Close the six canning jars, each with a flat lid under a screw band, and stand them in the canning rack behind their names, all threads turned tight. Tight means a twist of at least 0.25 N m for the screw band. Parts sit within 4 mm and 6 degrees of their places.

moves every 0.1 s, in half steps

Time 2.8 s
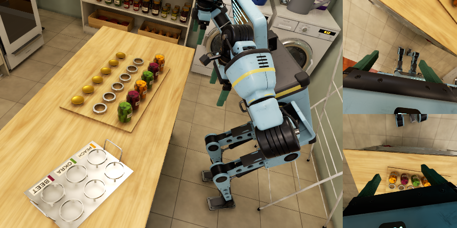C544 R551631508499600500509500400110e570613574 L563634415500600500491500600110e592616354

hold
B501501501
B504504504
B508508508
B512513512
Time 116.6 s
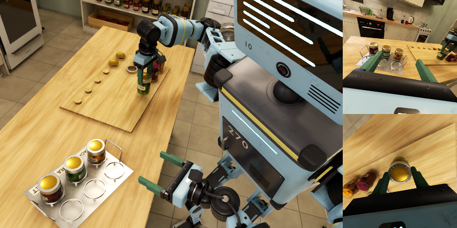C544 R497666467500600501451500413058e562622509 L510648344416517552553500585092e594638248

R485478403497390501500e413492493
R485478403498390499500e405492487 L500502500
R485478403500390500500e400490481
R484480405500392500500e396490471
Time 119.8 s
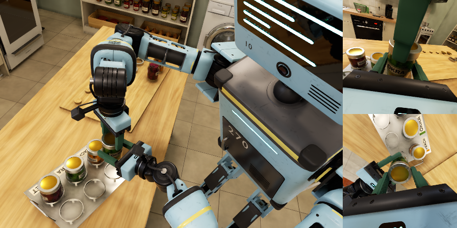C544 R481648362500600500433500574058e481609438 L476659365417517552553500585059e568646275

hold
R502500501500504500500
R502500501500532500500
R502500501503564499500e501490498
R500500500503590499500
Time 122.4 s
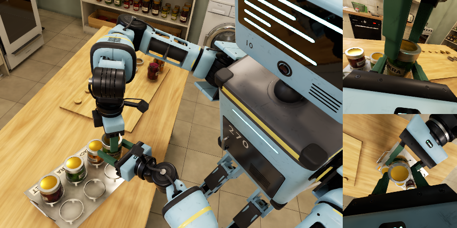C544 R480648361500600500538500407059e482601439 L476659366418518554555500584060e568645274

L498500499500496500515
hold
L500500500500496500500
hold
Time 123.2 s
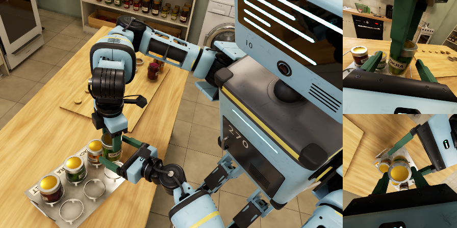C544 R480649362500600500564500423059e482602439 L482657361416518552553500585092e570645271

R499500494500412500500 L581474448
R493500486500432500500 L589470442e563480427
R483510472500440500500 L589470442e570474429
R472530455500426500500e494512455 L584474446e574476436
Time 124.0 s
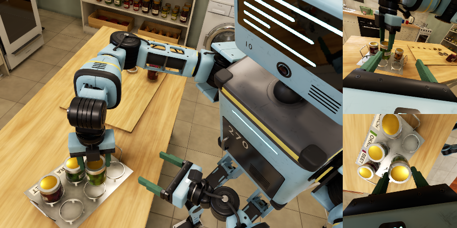C544 R471661346500600500594500533059e480609424 L510648343416518552553500585092e594638248

R486532478499420502500e500518476
R495520489500438500500e499512490
R498510499500460500500e499504497
R500504500500482500500
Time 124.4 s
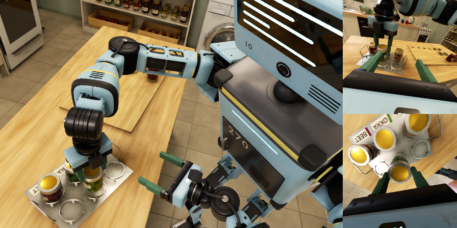C544 R469666344500600501574500567059e480612421 L510648344416518552553500585092e594638248

hold
hold
hold
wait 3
R502506501
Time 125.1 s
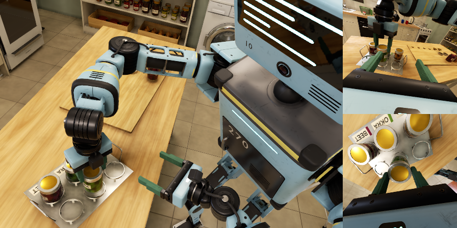C544 R469666344500600500574500568059e480612421 L510648344416518552553500585092e594638248

R503514502
R503520502
R500520500
R500522500
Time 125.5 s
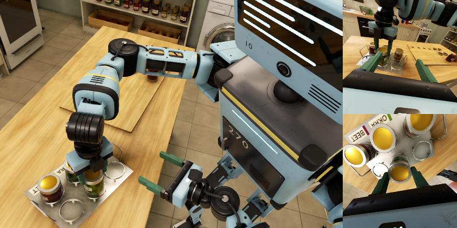C544 R470671344500600500574500568059e480614421 L510648344416518552553500585092e594638248

R500522500
R502524501
R500522500
R500518500
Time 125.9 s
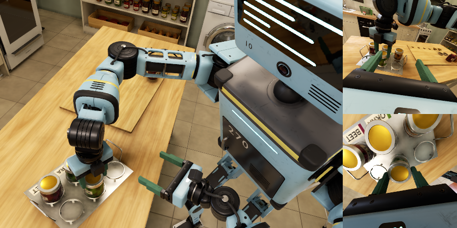C544 R470675344500600500574500568059e480617421 L510648344416518552553500585092e594638248

R500512500
R500506500
hold
hold
R500504500500500500510
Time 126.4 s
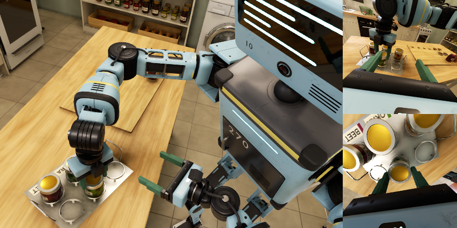C544 R470677344500600500574500568059e480618421 L510648344416518552553500585092e594638248

R500504500500500500509
hold
hold
R500496500
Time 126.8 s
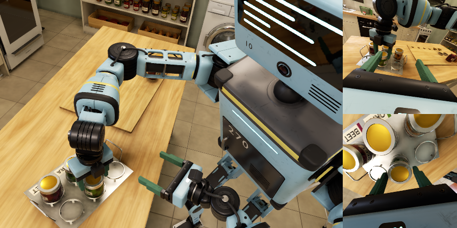C544 R470677344500600500574500568068e480618421 L510648344416518552553500585092e594638248

R500484500
R501472503
R499468516498498499500
R497472537
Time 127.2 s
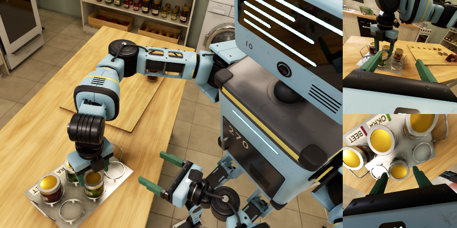C544 R469672346500600500573500568068e480616423 L510648344416518552553500585092e594638248

R495482572500496500500e502486569 L500500500
R493494604e508490599
R491500624501496498500e517498618
R490502630501496498500e527504622
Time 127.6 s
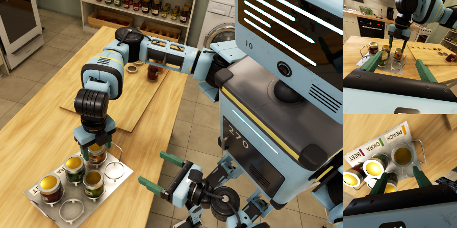C544 R468670366500600500572500570068e482614443 L510648344416518552553500585092e594638248

R488504632500496500500e537504621
R490506633500496500500e548506619
R491506631501494498500
R491508631501494498500
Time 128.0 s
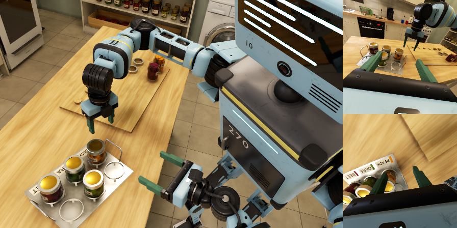C544 R465671394500600500569501572068e492615468 L510647344416518552553500585092e594638248

R488510632
R488508632500496500500
R490508630500496500500
R491508631500496500500
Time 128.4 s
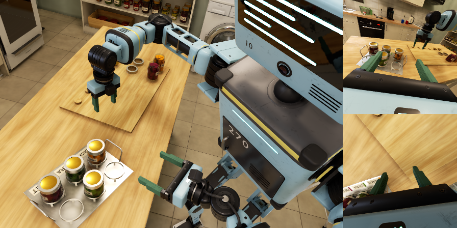C544 R462674426500600499566501575068e507617487 L510648344416518552553500585092e594638248

R488510632500496500500
R488510632500496500500
R488510632501494498500e564506541
R488510632502494501500e557510533
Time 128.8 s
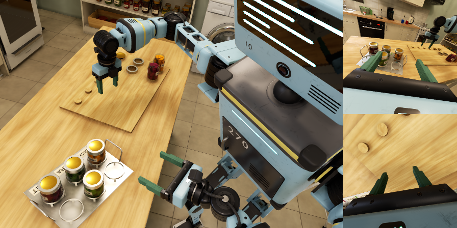C544 R460676455501600500563500577068e522617498 L510648344416518552553500585092e594638248

R490512630502496501500e554506527
R490510630500496500500e544498520
R488514632500496500500e532502514 L500504500500500500500
R487512631502496501500e520506509
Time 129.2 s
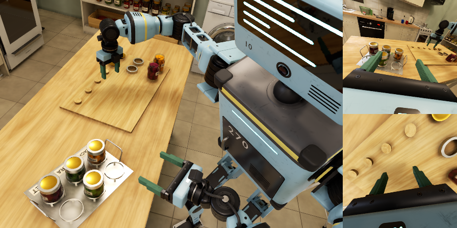C544 R457678484500600499561501579068e532618503 L510647344416517552553500585092e594638248

R488512632502496501500
R490514630502496501500
R489514620502496501500
R490512604502494501500
